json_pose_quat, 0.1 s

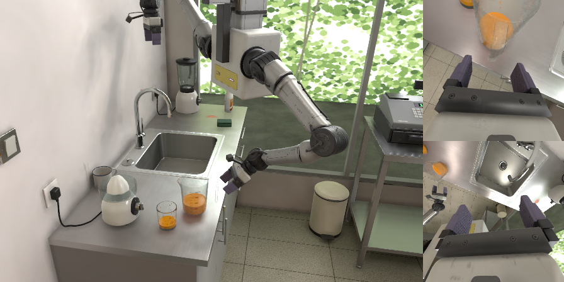R 330 -260 1544, 0 0 -100, 0 -100 0, 94. L 212 252 1028, 71 -26 -65, -34 -94 0, 77. Base. Camera 859 1372 1849, -41 -80 -43, -89 45 1
{"right": {"position": [0.330, -0.260, 1.544], "rotation": [0.000, -1.000, -0.001, 0.000], "gripper": 0.094}, "left": {"position": [0.212, 0.252, 1.028], "rotation": [0.075, 0.894, -0.157, 0.413], "gripper": 0.077}, "base": [0.000, 0.000, 0.000]}

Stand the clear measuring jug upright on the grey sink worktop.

{"left": {"position": [0.200, 0.256, 1.039], "gripper": 0.094}}
